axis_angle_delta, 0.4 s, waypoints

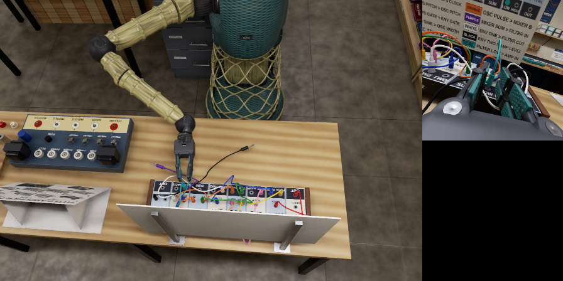R 910 -215 939, 99 10 -2, 10 -100 -1, 24. Base. Camera 1381 20 2160, -46 -10 -88, -9 99 -7

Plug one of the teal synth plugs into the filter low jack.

position: 3.1 0.2 -0.2
base: 0.0 0.0 0.0
